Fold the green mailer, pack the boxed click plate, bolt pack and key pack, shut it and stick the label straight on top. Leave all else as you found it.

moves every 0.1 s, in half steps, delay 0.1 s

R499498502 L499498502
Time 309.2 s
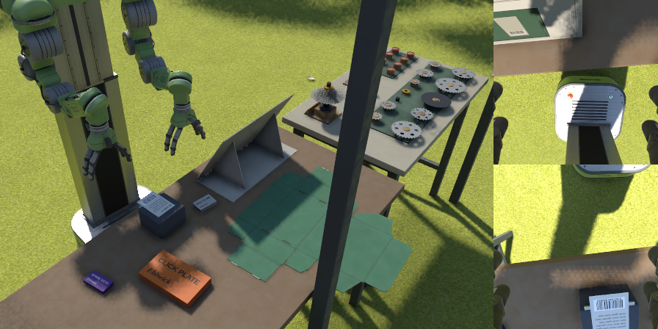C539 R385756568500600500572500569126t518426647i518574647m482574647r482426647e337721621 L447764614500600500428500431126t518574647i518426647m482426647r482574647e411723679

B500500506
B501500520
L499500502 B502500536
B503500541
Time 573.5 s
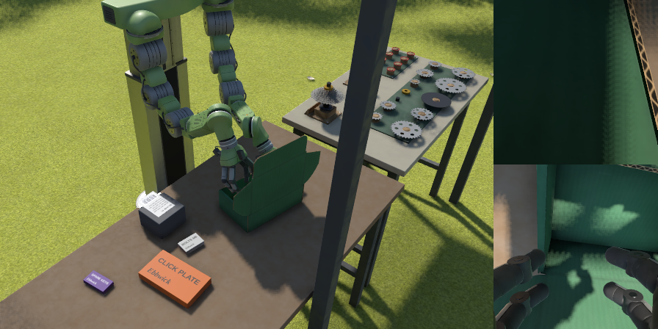C539 R502766556531591474564500576053t518466646i518535647m482534646r482465647e442748625 L545792589555572457562500578066t518541646i518459647m482459647r482541647e489754690

L501496504
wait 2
Lt500496500i500504500m500504500r500496500
Lt500490500i500509500m500510500r500491500
Lt500488500i500512500m500512500r500488500
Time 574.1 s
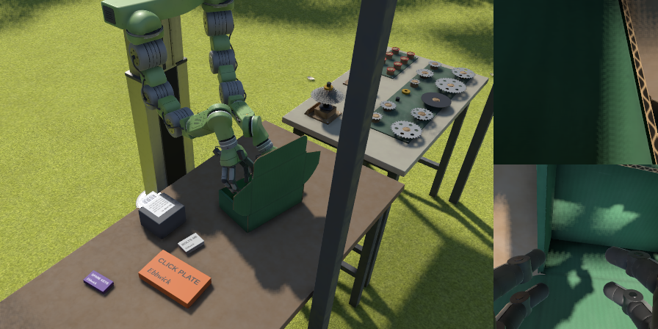C539 R502766556531591474564500576053t518466646i518535647m482534646r482465647e442748625 L545792589555572457562500578063t518539646i518460647m482461647r482539647e489754690

Lt500488500i500512500m500512500r500488500
Lt500498500i500503500m500503500r500497500
Lt500492498i500512497m500512497r500488497
Lt500497500i500504500m500503500r500497500
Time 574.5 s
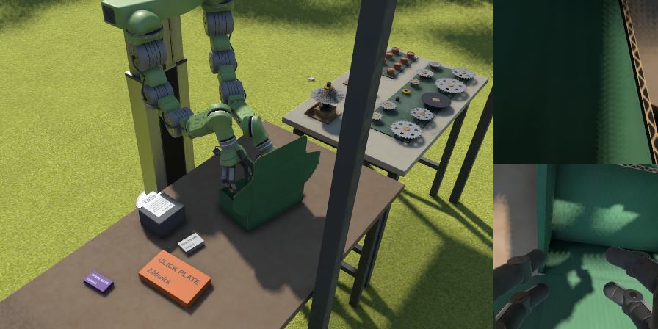C539 R502766556531591474564500576053t518466646i518535647m482534646r482465647e442748625 L545792589555572457562500578040t518527647i518471647m482472647r482529647e489754690

Lt500495499i500507498m500507498r500493498
Lt500502501i500498501m500498501r500502501
Lt500501501i500499501r500501501
Lt500498501i500501501m500501501r500499501
Lt500496500i500504500m500503500r500496500
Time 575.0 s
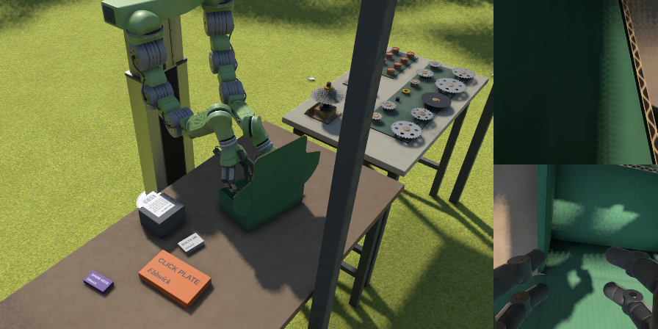C539 R502766556531591474564500576053t518466646i518535647m482534646r482465647e442748625 L545792589555572457562500578033t518525647i518476646m482476646r482524646e489754690

Lt500495500i500505500m500504500r500495500
Lt500495500i500505500m500504500r500495500
Lt500495500i500504500m500504500r500496500
Lt500495500i500505500m500504500r500495500
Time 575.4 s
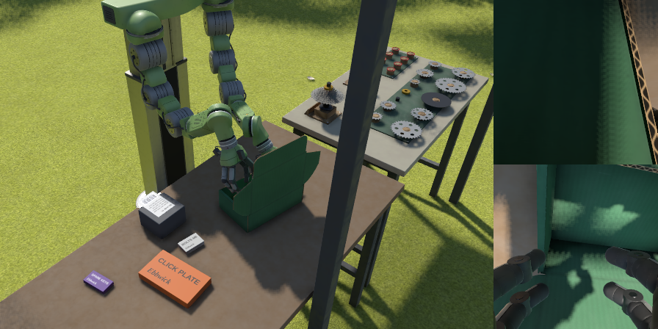C539 R502766556531591474564500576053t518466646i518535647m482534646r482465647e442748625 L545792589555572457562500578020t518517647i518482646m482481646r482518646e489754690

Lt500495500i500505500m500504500r500495500
Lt500495500i500505500m500504500r500496500
Lt500495500i500505500m500501500r500495500
Lt500500499i500505500m500499500r500495500
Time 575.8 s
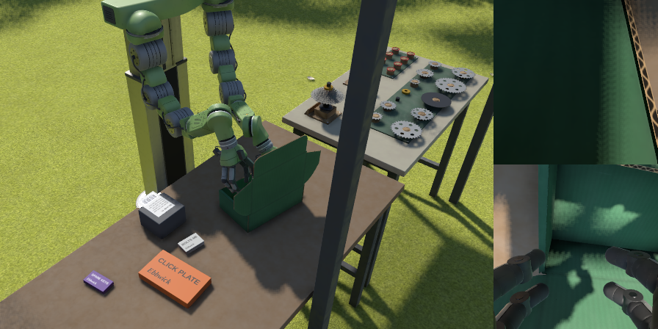C539 R502766556531591474564500576053t518466646i518535647m482534646r482465647e442748625 L545792589555572457562500578011t518513647i518487646m482483647r482514646e489754690

Lt500501499i500505500r500495500
Li500500499r500495500
Li500499500r500495500
Lr500495500
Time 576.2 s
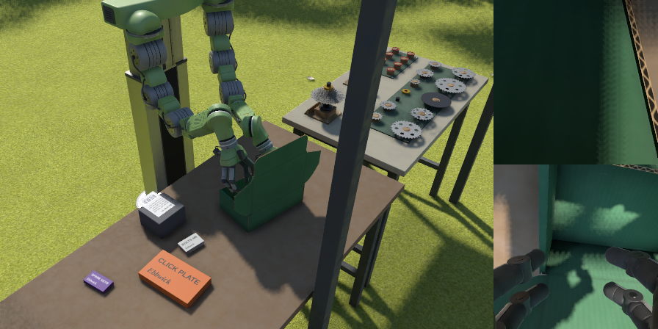C539 R502766556531591474564500576053t518466646i518535647m482534646r482465647e442748625 L545792589555572457562500578010t518514646i518488646m482482647r482508647e489754690

Lt500495498i500509497m500508497r500492496
Lt500487495i500521491m500520492r500483490
Lt500481491i500530484m500529486r500474483
hold
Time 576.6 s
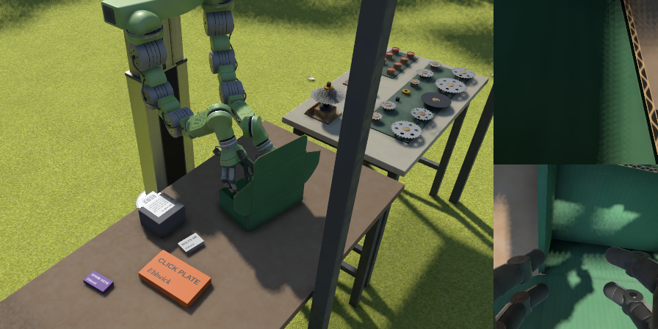C539 R502766556531591474564500576053t518466646i518535647m482534646r482465647e442748625 L545792589555572457562500578004t518512646i518492646m482486645r482506646e489754690

Li500526485r500474484
L500498500m500525488
L503498497
L505498491
L508496488
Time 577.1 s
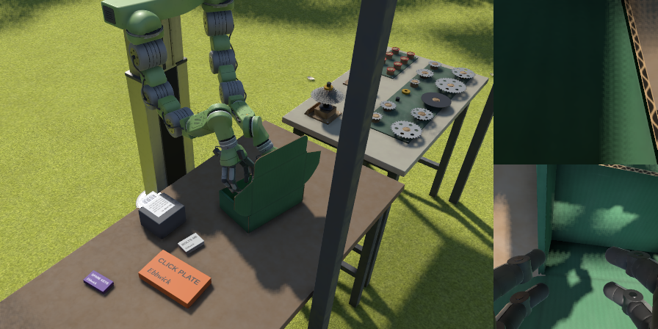C539 R502766556531591474564500576053t518466646i518535647m482534646r482465647e442748625 L546792588555572457562500578004t518512646i518492646m482486645r482506646e490753689

L508498488
L505498491
L501498496
hold
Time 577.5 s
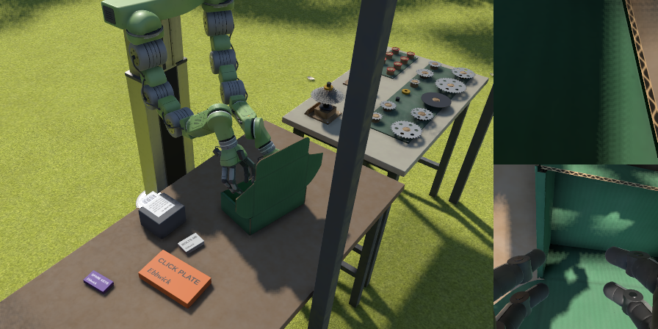C539 R502766556531591474564500576053t518466646i518535647m482534646r482465647e442748625 L547792585555572457562500578004t518512646i518492646m482486645r482506646e490752687

hold
L499498504500492500500
L499498504500486500500
L499498504500482500500
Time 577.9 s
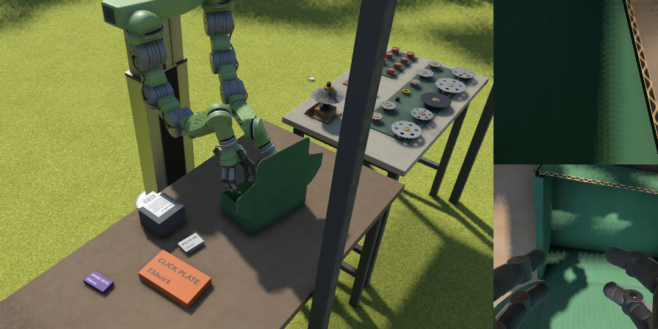C539 R502766556531591474564500576053t518466646i518535647m482534646r482465647e442748625 L547792586556572459560500580004t518512646i518492646m482486645r482506646e490751686

L501496504498482499500
L500498506498480499500
L498498506500482500500
L499498504500486500500
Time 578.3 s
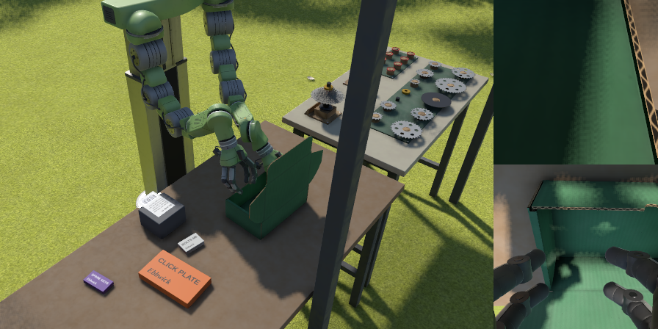C539 R502766556531591474564500576053t518466646i518535647m482534646r482465647e442748625 L547792586561572467548500588004t518512646i518492646m482486645r482506646e489748682

hold
hold
hold
Lt500491496i500514494m500513495r500486493
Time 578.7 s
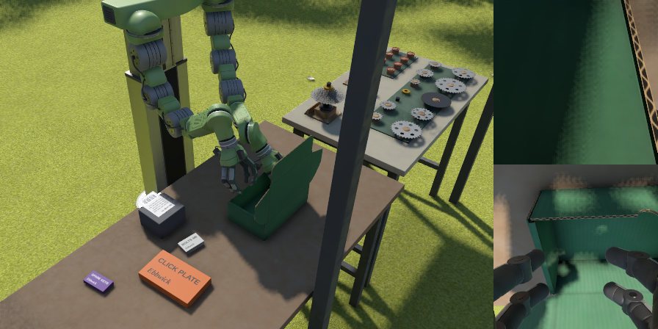C539 R502766556531591474564500576053t518466646i518535647m482534646r482465647e442748625 L547792586562572469545500589004t518512646i518492646m482486645r482506646e489747681

Lt500501500i500501500m500501500r500499500
Li500499500m500499500r500501500
Lt500501500i500499500m500499500r500501500
Lt500501499i500498499m500498499r500501499
L499498504t500502499i500498499m500498499r500502499
Lt500508500i500489500m500492500r500512500
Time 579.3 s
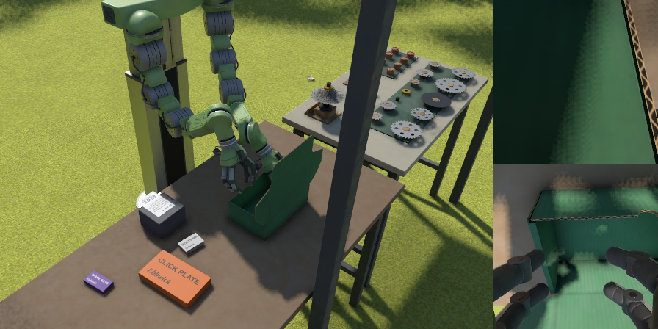C539 R502766556531591474564500576053t518466646i518535647m482534646r482465647e442748625 L547792586562572469545500589009t518514646i518489646m482483646r482508646e489747681

Li500488500m500493501r500513500
Lt500504501i500492501m500496501r500510501
Lm500500501
Lt500506501i500494501m500495501r500508501
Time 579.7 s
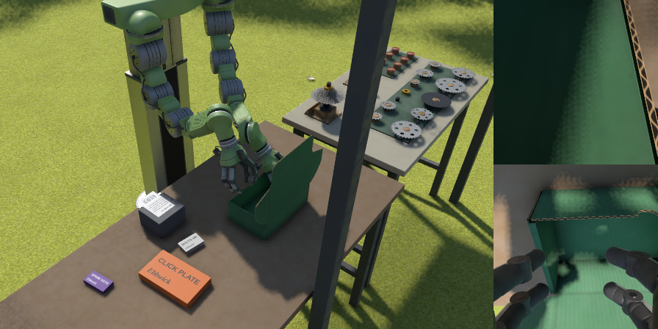C539 R502766556531591474564500576053t518466646i518535647m482534646r482465647e442748625 L547792586562572469545500589027t518521646i518479646m482477646r482520646e489748681

Lt500512500i500489500m500489500r500512500
Lt500512500i500488500m500489500r500512500
hold
Lr500504500
